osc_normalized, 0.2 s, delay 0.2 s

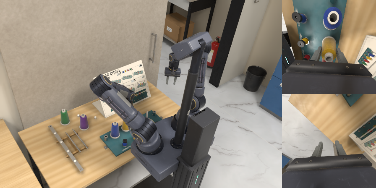R 395 -334 180, -1 0 -100, 64 77 0, 43. L 331 115 102, 0 0 -100, 100 0 0, 49. Base. Camera -703 925 1436, 57 -51 -64, -62 -78 7

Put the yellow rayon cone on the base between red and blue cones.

[0.000, 0.000, 0.000, 0.000, 0.000, 0.000, 0.23, 0.000, 0.002, -0.010, -0.004, -0.003, 0.000, -0.16, 0.000, 0.000, 0.000]
